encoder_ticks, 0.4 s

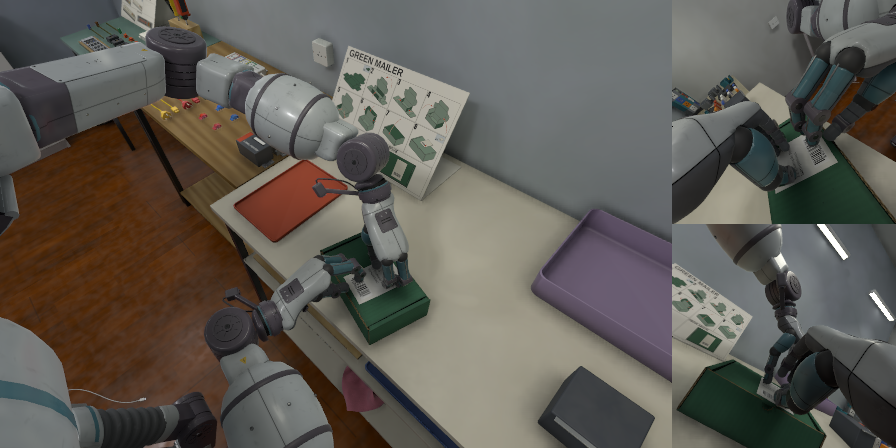R joints 48 35 -85 128 -58 -92 87, 521 -18 110, 76 -6 -64, 64 -6 76, 21, tips 20 37 153, 30 78 154, 6 78 154. L joints 97 35 -98 101 99 -47 -43, 602 -38 90, 1 0 -100, 16 99 0, 30, tips 23 -34 154, 29 -84 155, 6 -84 155. Torso joints 487. Base. Camera 295 -381 778, 33 57 -75, 81 -58 -7
2590,2452,1086,3501,1386,998,3036,21,20,37,153,30,78,154,6,78,154,3153,2447,938,3198,3175,1517,1559,30,23,-34,154,29,-84,155,6,-84,155,487,0,0,2048

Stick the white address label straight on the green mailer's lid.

2585,2471,1082,3520,1380,1006,3037,25,21,34,153,30,82,154,6,83,154,3151,2448,939,3198,3177,1516,1555,33,18,-32,153,30,-84,155,5,-86,156,487,0,0,2048
